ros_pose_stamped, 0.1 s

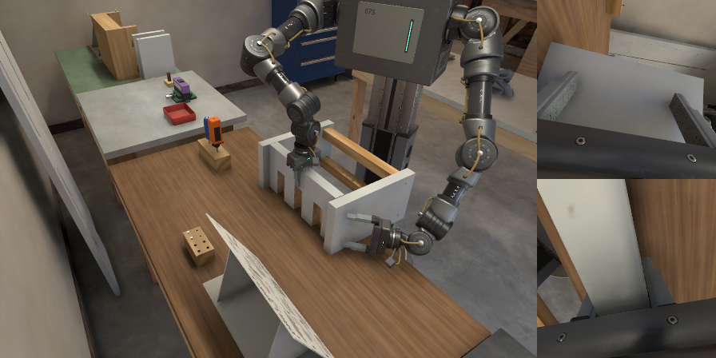R 456 -93 141, 0 0 -100, 92 -38 0, 35. L 548 133 98, 34 -94 0, 1 1 100, 108. Base. Camera 1400 449 937, -65 -48 -59, -59 81 -1
right_pose: {position: {x: 0.4561, y: -0.0931, z: 0.1406}, orientation: {x: 0.831, y: 0.556, z: -0.001, w: 0.001}}
right_gripper: {position: 0.0350}
left_pose: {position: {x: 0.5484, y: 0.1333, z: 0.0976}, orientation: {x: 0.694, y: 0.129, z: 0.119, w: 0.699}}
left_gripper: {position: 0.1084}
base: {forward: 0.0000, left: 0.0000, turn_left: 0.000}

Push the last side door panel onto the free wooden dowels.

right_pose: {position: {x: 0.4601, y: -0.0819, z: 0.1405}, orientation: {x: 0.831, y: 0.556, z: 0.000, w: 0.000}}
right_gripper: {position: 0.0000}
left_pose: {position: {x: 0.5417, y: 0.1091, z: 0.1000}, orientation: {x: 0.714, y: 0.106, z: 0.117, w: 0.682}}
left_gripper: {position: 0.1095}
